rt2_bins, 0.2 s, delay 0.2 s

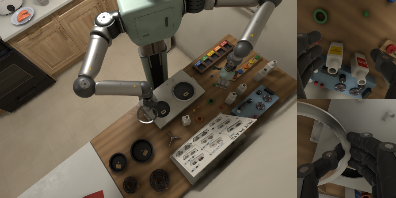R 387 -142 120, -1 2 -100, -78 63 2, 6, tips 0 -11 144, 23 9 146, 0 12 146, -23 7 146. L 393 344 185, 0 0 -100, -75 66 0, 73, tips 0 46 145, 23 -45 147, 0 -45 147, -23 -45 147. Base. Camera 826 -130 1204, -41 -1 -91, 26 96 -13

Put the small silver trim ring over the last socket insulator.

0 118 151 125 127 128 149 255 128 128 128 128 128 128 128 128 128 128 128 128 128 129 128 128 128 128 105 128 128 128 128 128 128 128 128 128 128 128 128 128 128 128
